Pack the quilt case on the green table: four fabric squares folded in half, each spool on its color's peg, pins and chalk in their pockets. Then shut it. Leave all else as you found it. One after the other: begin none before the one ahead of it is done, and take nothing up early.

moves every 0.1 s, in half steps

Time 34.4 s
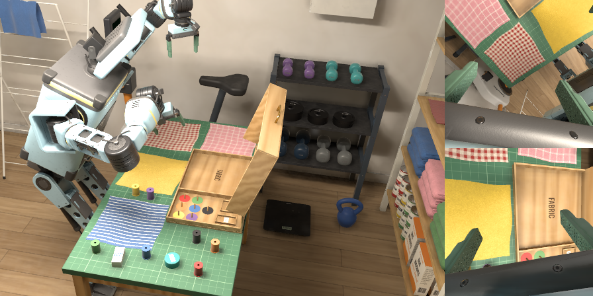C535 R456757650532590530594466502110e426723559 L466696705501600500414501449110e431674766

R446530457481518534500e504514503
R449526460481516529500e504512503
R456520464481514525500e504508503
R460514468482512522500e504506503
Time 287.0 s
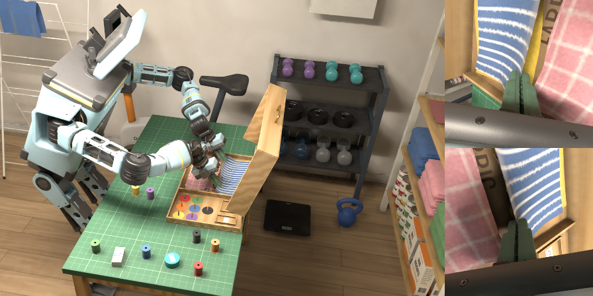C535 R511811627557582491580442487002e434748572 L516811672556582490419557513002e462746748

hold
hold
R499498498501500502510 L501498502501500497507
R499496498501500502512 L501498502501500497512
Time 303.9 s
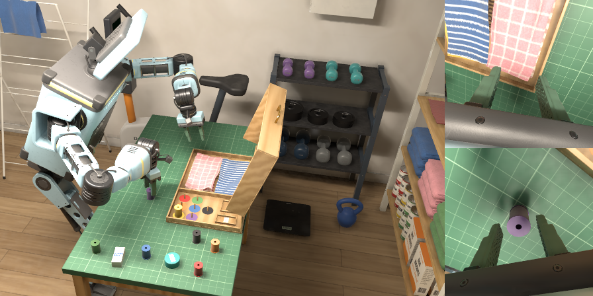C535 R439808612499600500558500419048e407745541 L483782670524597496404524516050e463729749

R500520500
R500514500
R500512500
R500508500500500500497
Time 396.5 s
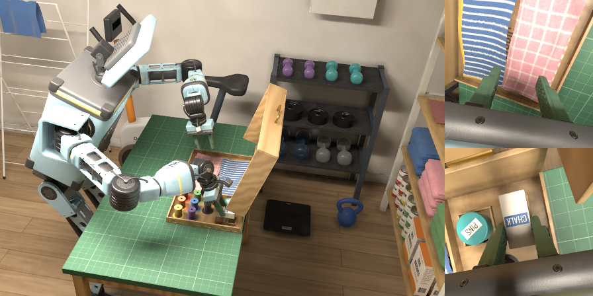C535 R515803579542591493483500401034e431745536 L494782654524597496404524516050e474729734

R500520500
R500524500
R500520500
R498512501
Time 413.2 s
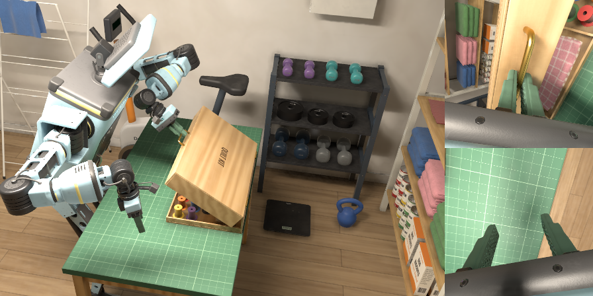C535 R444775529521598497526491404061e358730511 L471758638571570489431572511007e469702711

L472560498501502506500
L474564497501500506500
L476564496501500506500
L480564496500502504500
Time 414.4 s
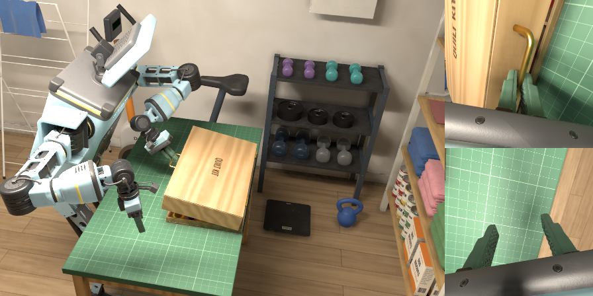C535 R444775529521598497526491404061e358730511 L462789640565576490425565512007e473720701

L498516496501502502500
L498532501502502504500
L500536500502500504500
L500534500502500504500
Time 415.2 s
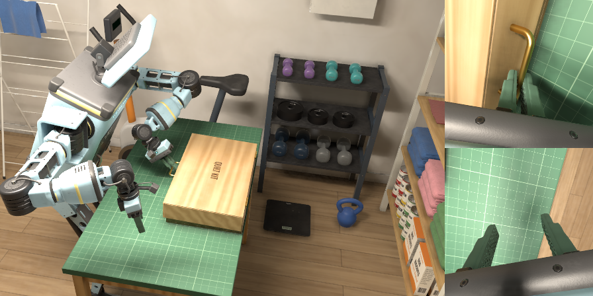C535 R444775529521598497526491404061e358730511 L462801640562578489423563512007e474728701

L503516501
L503512501
L503506501
hold
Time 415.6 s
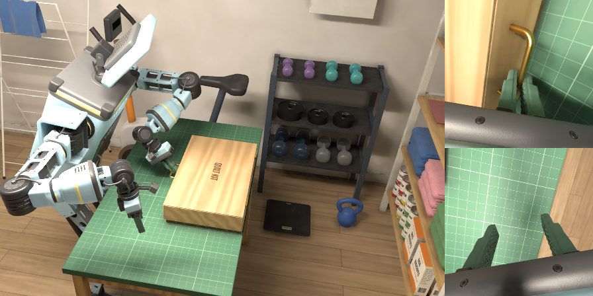C535 R444775529521598497526491404061e358730511 L462803640561578490422562512007e474730701

hold
L501504502
L503506501
L501504502
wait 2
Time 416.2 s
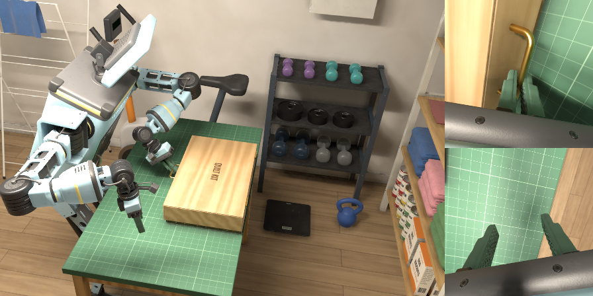C535 R444775529521598497526491404061e358730511 L462804640561578490423562512007e474731701

L501504502501502502505
L500502500501502502510
L502500499
L500496500
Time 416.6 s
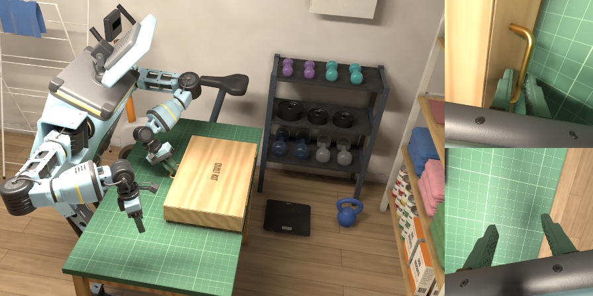C535 R444775529521598497526491404061e358730511 L462804640561579489422562513017e474731701

hold
hold
hold
L489486501e498484492
L477470502e497478490
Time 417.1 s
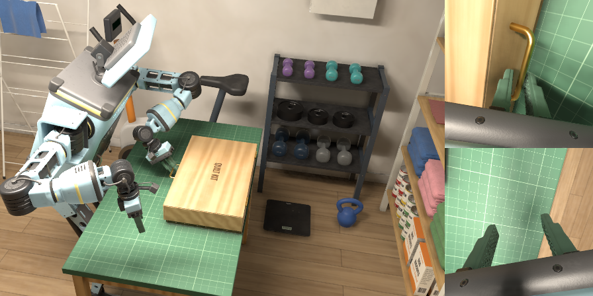C535 R444775529521598497526491404061e358730511 L461803640561579489422561513017e474729701

L472464502
L474466506501500502521
L482462513502498508500
L490454520504498518535
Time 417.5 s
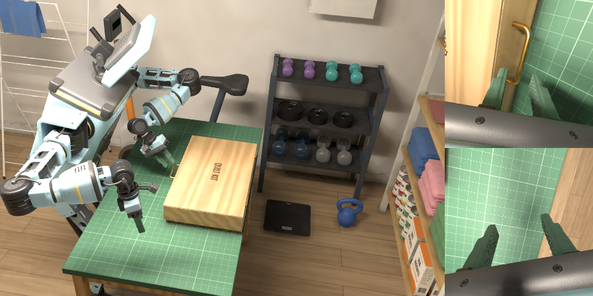C535 R444775529521598497526491404061e358730511 L456794642559580490421559513038e473725701

L492450524504500522500
L495450527502500523524
L512452539505500524500
L531454550505500524520
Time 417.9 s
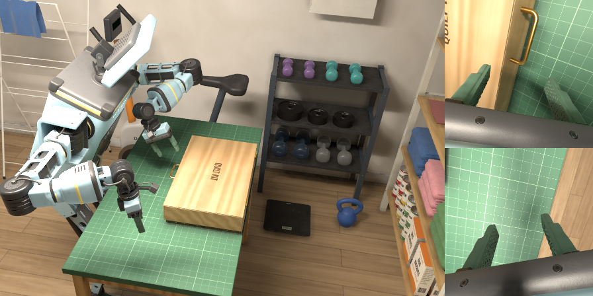C535 R444775529521598497526491404061e358730511 L456783648544590493411544515076e474719715

L538456555503500525500
L537454558502500523519
L536454556504500522500
L534456552506500522500e480486572
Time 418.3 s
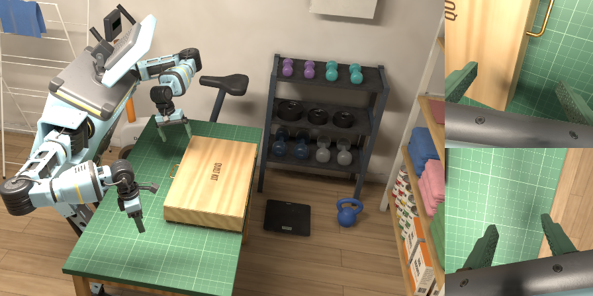C535 R444775529521598497526491404061e358730511 L464773661527596495405527516110e472716737

L522474532503500514500e484486541
L507492510e494492514
hold
hold
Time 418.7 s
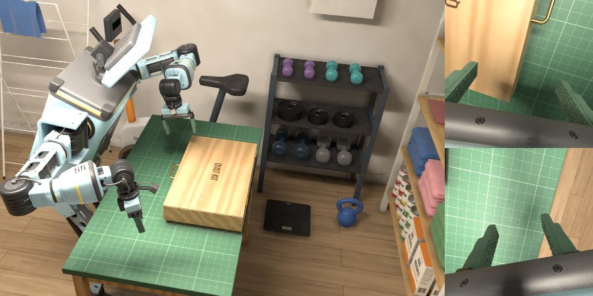C535 R444775529521598497526491404061e358731511 L467769665520598496403521516110e470714743

hold
hold
hold
hold
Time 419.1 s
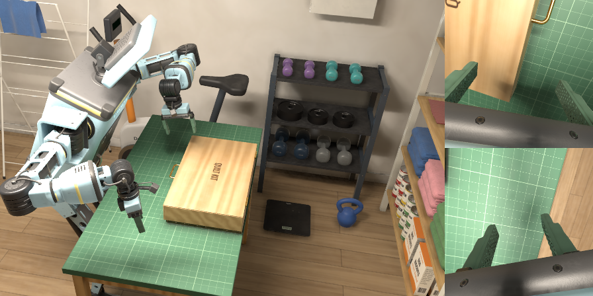C535 R444775529521598497526491404061e358731511 L467769665520598496403521516110e470714743

hold
hold
hold
hold
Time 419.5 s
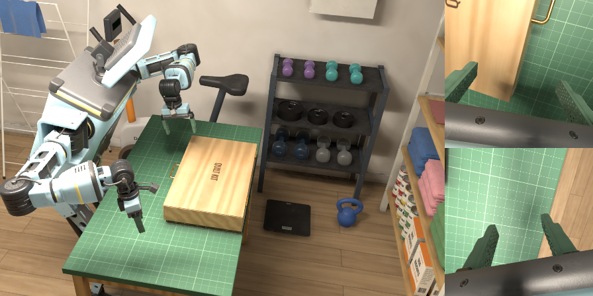C535 R444775529521598497526491404061e358731511 L467769665521598496403521516110e470714743

done
